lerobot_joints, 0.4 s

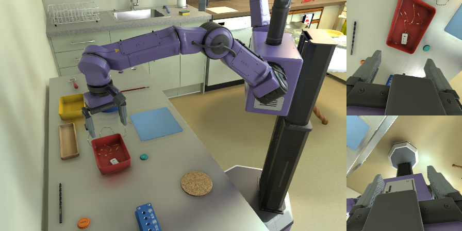R joints 170 15 54 77 34 -137 100, 352 -70 415, 0 0 -100, 0 -100 0, 94. L joints 138 19 -24 55 32 -97 -42, 558 520 168, 0 0 -100, -66 -75 0, 94. Torso joints 663. Base. Camera 216 1088 635, 19 -81 -56, -97 -23 -1
{"right_j1.pos": 169.5, "right_j2.pos": 14.7, "right_j3.pos": 54.4, "right_j4.pos": 77.5, "right_j5.pos": 34.1, "right_j6.pos": -137.2, "right_j7.pos": 100.3, "right_grip.pos": 100, "left_j1.pos": 138.5, "left_j2.pos": 19.0, "left_j3.pos": -23.7, "left_j4.pos": 54.6, "left_j5.pos": 31.7, "left_j6.pos": -96.8, "left_j7.pos": -42.2, "left_grip.pos": 100, "t1.pos": 662.7, "forward.pos": 0.0, "left.pos": 0.0, "turn_left.pos": 0.0}

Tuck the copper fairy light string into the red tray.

{"right_j1.pos": 169.5, "right_j2.pos": 14.7, "right_j3.pos": 54.4, "right_j4.pos": 77.5, "right_j5.pos": 34.0, "right_j6.pos": -137.2, "right_j7.pos": 100.3, "right_grip.pos": 100, "left_j1.pos": 138.6, "left_j2.pos": 18.9, "left_j3.pos": -23.7, "left_j4.pos": 54.4, "left_j5.pos": 31.8, "left_j6.pos": -97.2, "left_j7.pos": -41.9, "left_grip.pos": 100, "t1.pos": 662.8, "forward.pos": 0.0, "left.pos": 0.0, "turn_left.pos": 0.0}
